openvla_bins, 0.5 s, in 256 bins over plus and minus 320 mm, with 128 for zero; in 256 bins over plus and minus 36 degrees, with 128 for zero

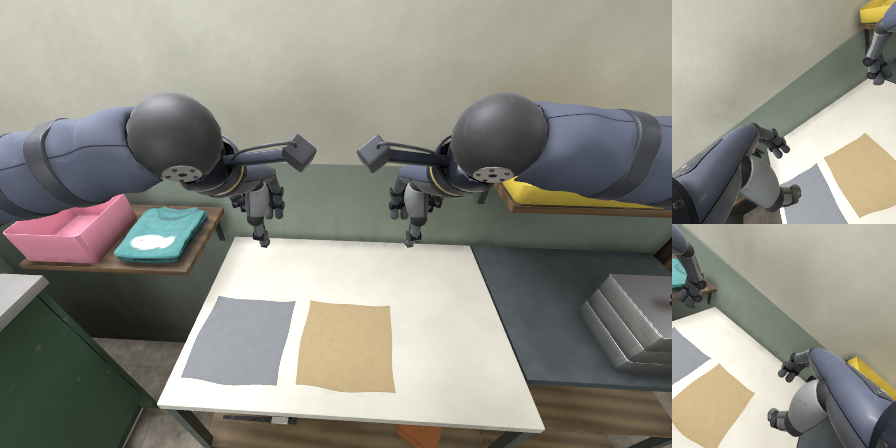R 107 2 464, -5 74 67, -7 -67 74, 46, tips 14 16 124, 24 77 125, 7 78 125, -10 40 66, -21 39 60. L -105 1 464, 5 74 67, -7 67 -74, 47, tips 15 -16 125, 24 -78 125, 7 -78 126, -10 -40 66, -21 -39 60. Base. Head 0 40. Camera 721, 0 -77 -64

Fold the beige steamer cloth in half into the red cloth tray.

127 128 128 128 128 128 122 128 128 128 128 128 128 128 128 128 128 128 128 128 128 128 127 128 128 128 128 128 125 128 128 128 128 128 128 128 128 128 128 128 128 128 128 128 128 128 116 128 128
